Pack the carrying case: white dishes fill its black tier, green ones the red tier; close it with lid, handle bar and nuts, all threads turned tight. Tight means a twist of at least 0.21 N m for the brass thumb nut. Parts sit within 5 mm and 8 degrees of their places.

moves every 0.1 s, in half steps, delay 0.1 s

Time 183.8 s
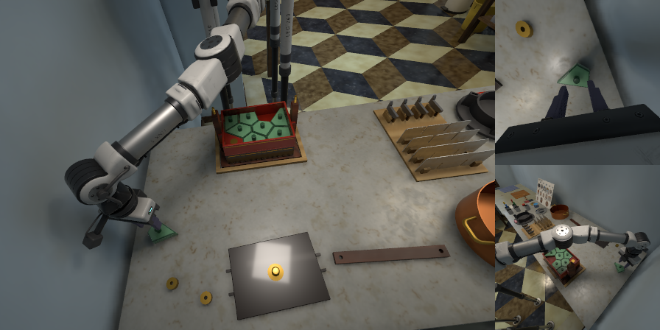C555 R423638298500600500401500515037e476570371

R500500500
hold
hold
R500522500
R500542500
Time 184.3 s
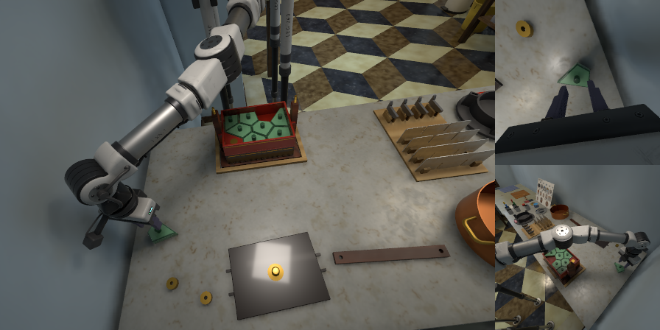C555 R424638298500600500401500515037e476570371

R500548500
R500538500
R500528500
R500518500
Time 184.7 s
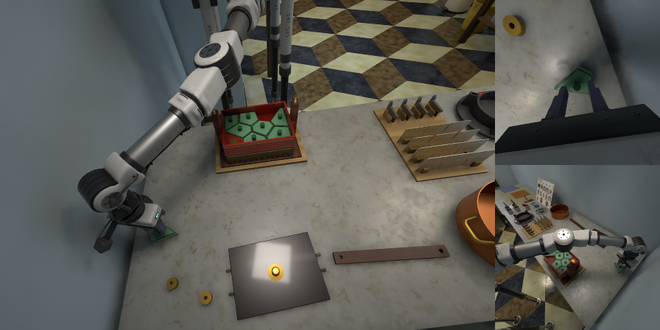C555 R424647298500600500401500515037e475575372

R500510500
hold
hold
R500500500500500500463
hold
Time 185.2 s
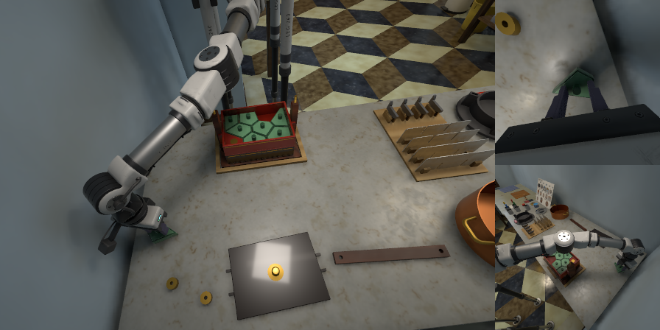C555 R424649298500600500401500515037e474576372

hold
hold
hold
hold
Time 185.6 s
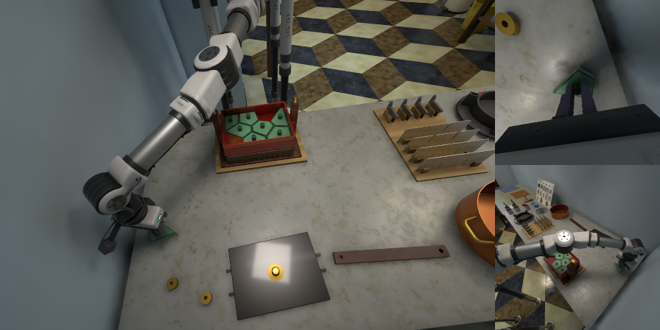C555 R424649298500600500401500515014e474576372

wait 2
R500478500
R502452500
R506424499
R508408501
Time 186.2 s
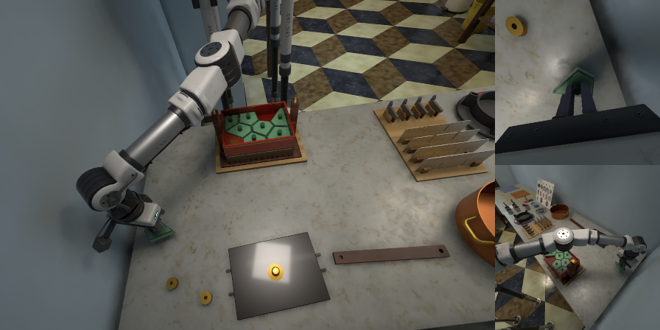C555 R424643298500600500401500515014e475573372

R512396503
R514390502
R516394502500500500500
R514402502
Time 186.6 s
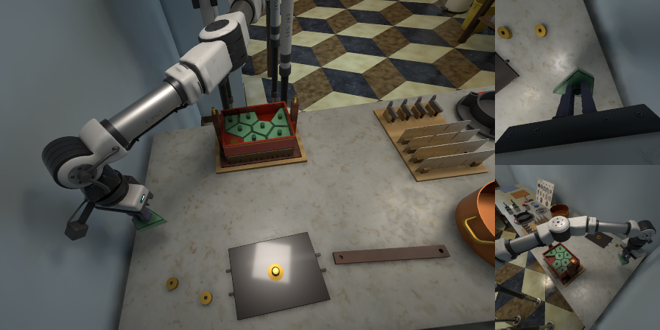C555 R427620299500600500401500515014e481562371

R512418503
R512434501
R514452502
R516466502
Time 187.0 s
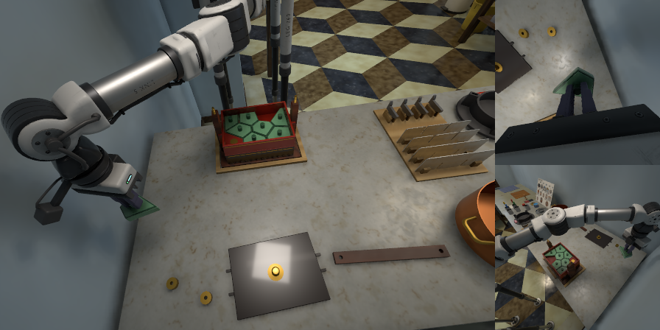C555 R429604299500600500401500515014e483553372

R510484501
R504494500
hold
hold
B498503503
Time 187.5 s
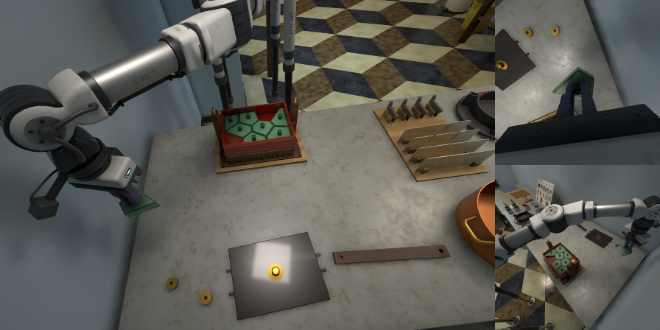C555 R431601299500600500401500515014e485551372

B490510512
B481519523
B475525530
B475526531
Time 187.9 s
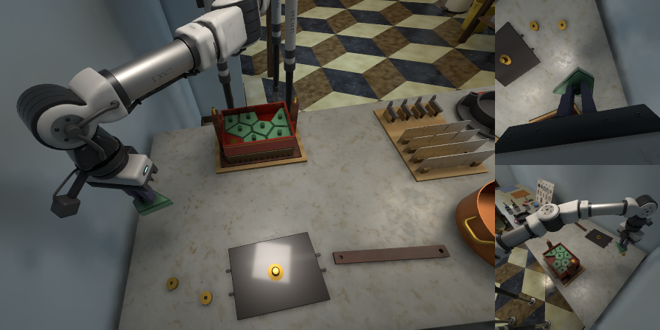C555 R442602301501600500401501511014e493551376

B480520524
B490510512
hold
hold
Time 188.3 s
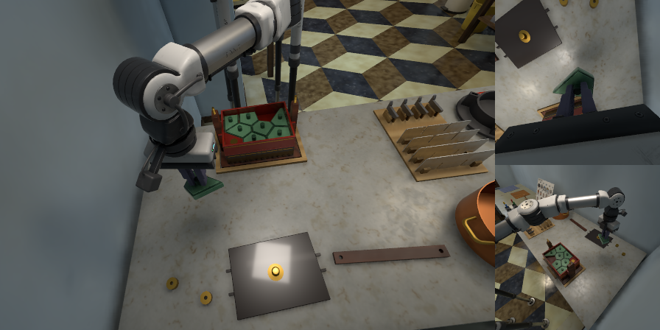C555 R466600309500600500400500504014e511551386

hold
hold
hold
hold
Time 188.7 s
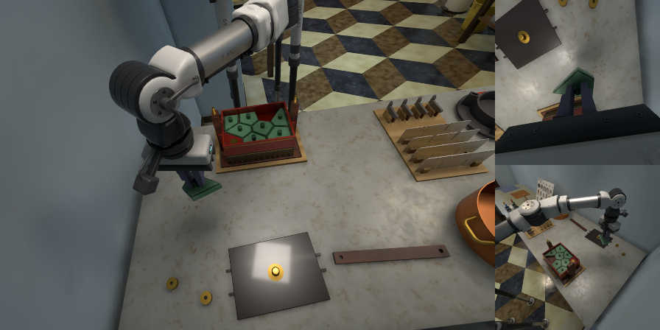C555 R464601308500600500400500505014e510551385

R510500524
R525498552
R541496577500494500500
R548498597502488500500
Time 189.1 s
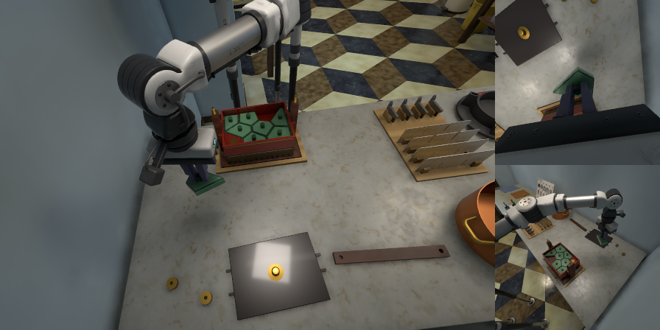C555 R467601313500600499400500505014e519549386

R552500611502482500500
R556500619502478500500
R558498621502476502500
R558500621502472502500
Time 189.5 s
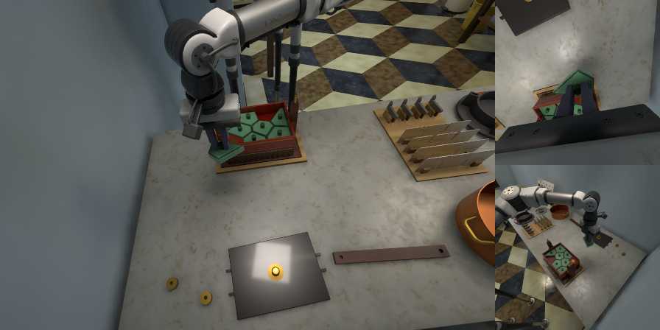C555 R477601335500600499400500492014e545543395

R558500619502470500500
R556502621504470500500e585494567
R556504619502472500500e585516567
R558512617502474500500e579514573
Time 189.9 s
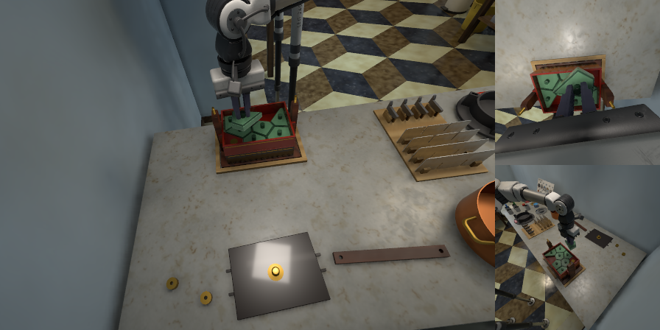C555 R489601360500600499404500472014e565539409

R556526611502476500500
R548540601502480500500
R535554575502486500500
R523560550502492500500
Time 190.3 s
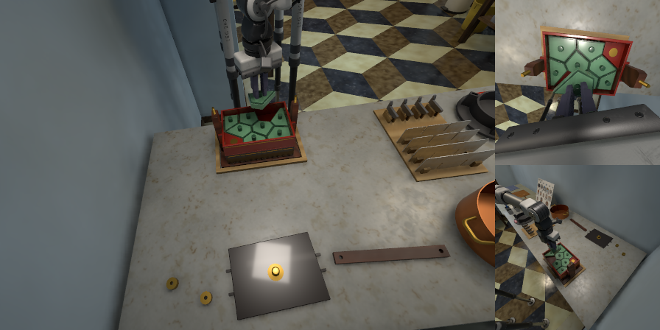C555 R500606383500600499410499456014e581541425

R512556526502496500500
R506546512
R502526506
hold
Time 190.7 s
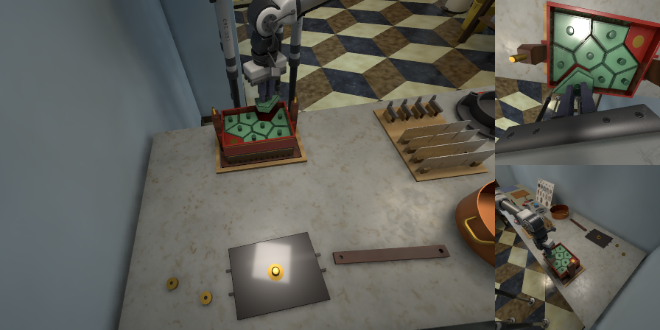C555 R504618390500600500412500452014e584545428

hold
hold
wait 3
R502506502
R502514504500498500500
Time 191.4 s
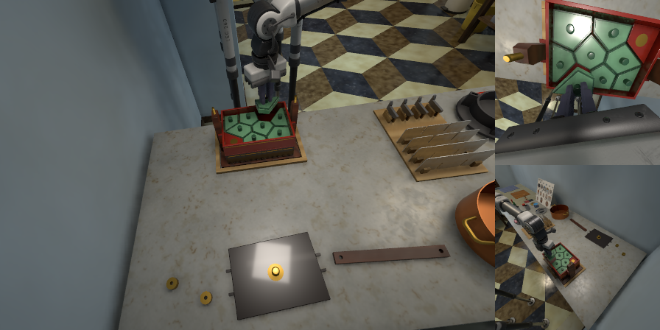C555 R504619390500600500412500452014e584545428

R500520504
R500522504
R500514502
hold
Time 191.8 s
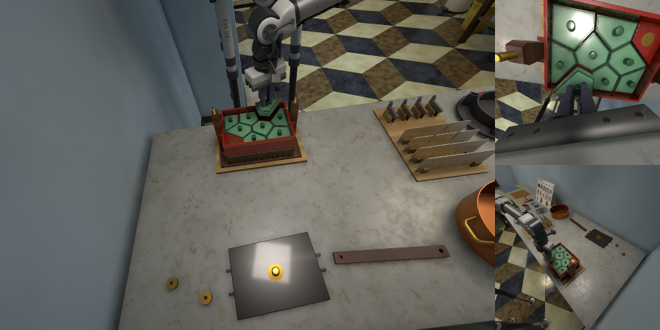C555 R504622391500600500412500452014e585547428

R500500500
hold
R500502500
R500512500
R500524502
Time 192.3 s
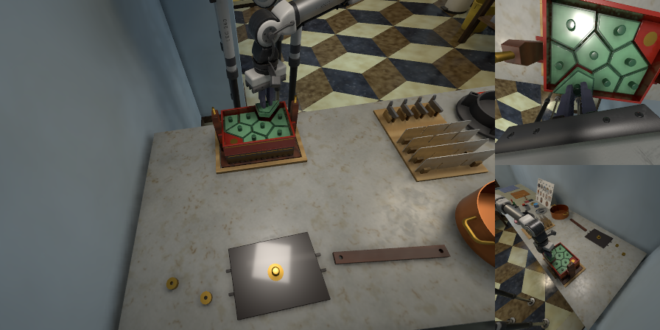C555 R504624391500600500412500452014e585547428

R500530502
R500532500
R500528500
R500524500
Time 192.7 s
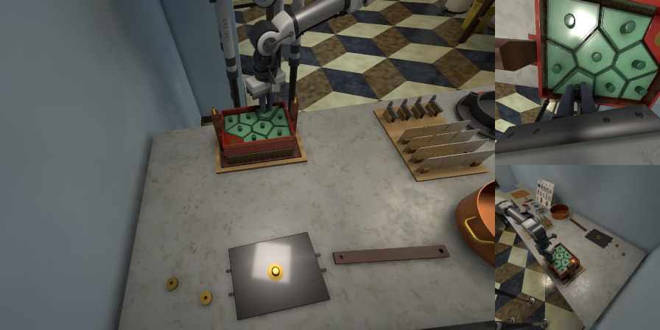C555 R504630391500600500412500452014e585550427

hold
R500504500
hold
hold
R500502500500500500510
R500502500500500500507
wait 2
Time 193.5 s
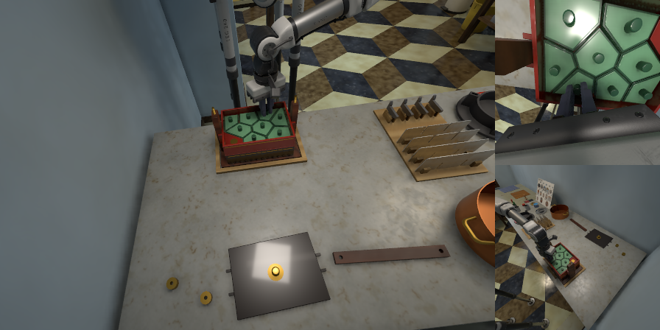C555 R504632391500600500412500452014e585552426

hold
hold
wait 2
R500472500
R500444500e502478512
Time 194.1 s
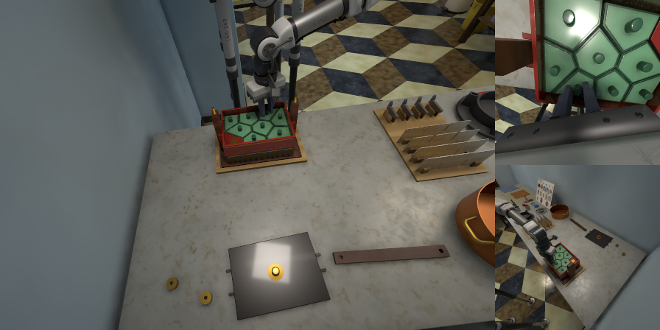C555 R504633391500600500412500452021e585552426

R500418502e502466518
R500406502e498458520
R500408500e498458520
R500418500e496466516
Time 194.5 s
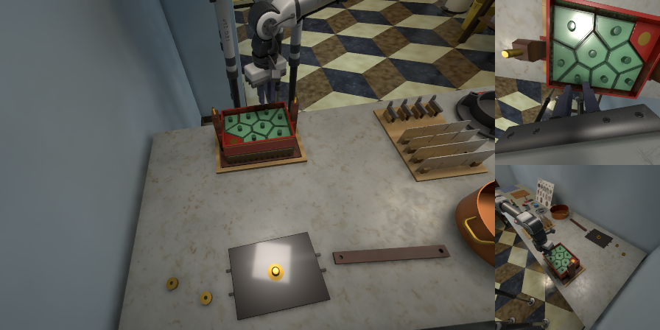C555 R504617392500600500412500452021e585545429

R500434500
R500452500
R500474500
hold
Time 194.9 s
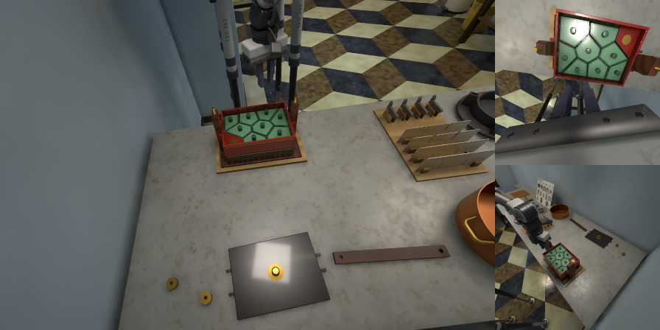C555 R504603392500600500412500452021e584538432

hold
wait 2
B501500500
B509502500
B523506500
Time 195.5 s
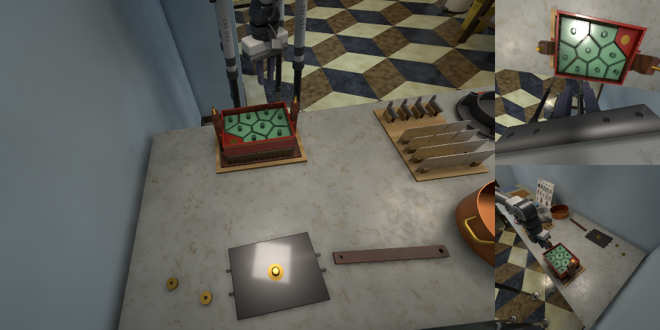C555 R504601391500600500412500452021e584538433

B537511500
B548515500
B552516499
B550515499
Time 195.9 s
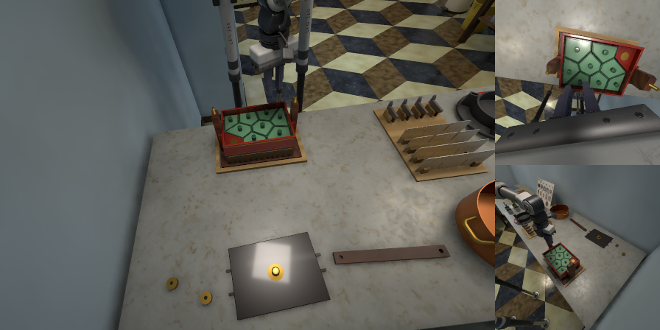C555 R511601379500600500412500452021e591538420

B542512500
B529508500
B513504500
hold
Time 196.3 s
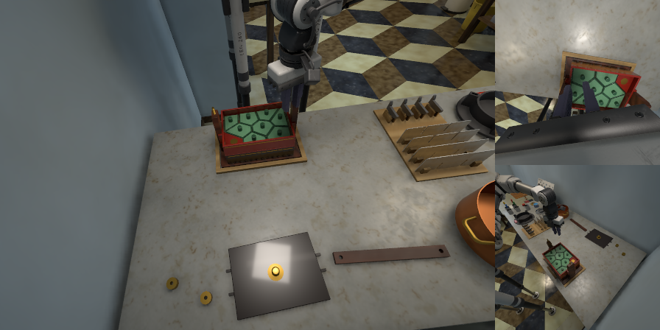C555 R519601363500600500412500452021e600538403

hold
hold
hold
hold
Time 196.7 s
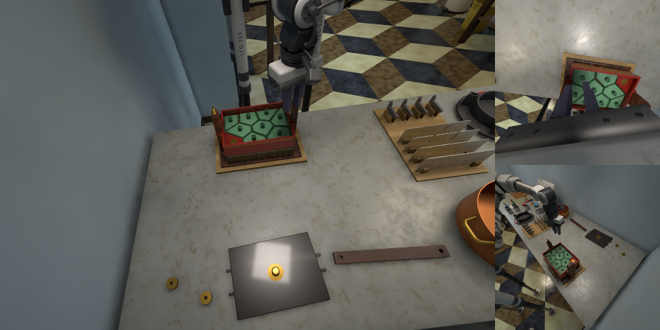C555 R519601362500600500412500452021e600538403

hold
R496500476
R491500448
R485500420500502500500
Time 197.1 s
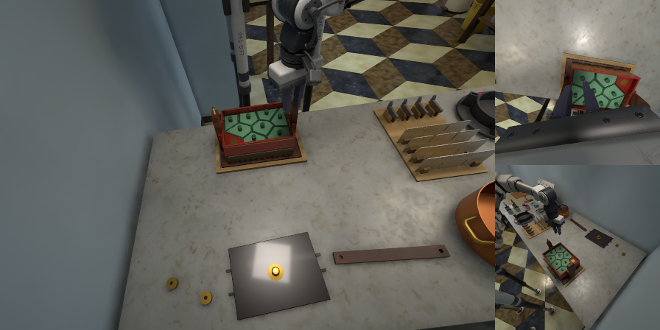C555 R519601361500600500412500452021e599538401

R482500402498504500500
R480498388498506500500
R480498380496508498506
R480500378496510498500
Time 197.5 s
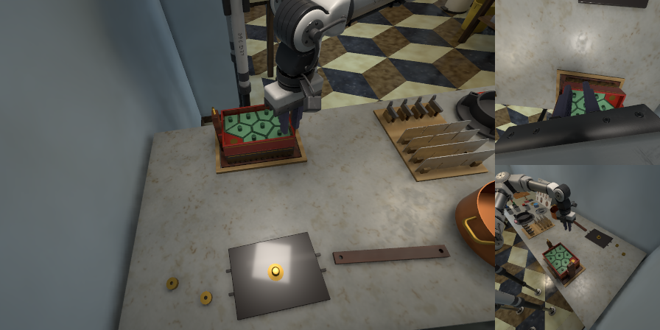C555 R516601340500600500411500454021e592539389

R480500376494512498512
R478500376494512498500
R478500376494514498517
R480502376494514498500
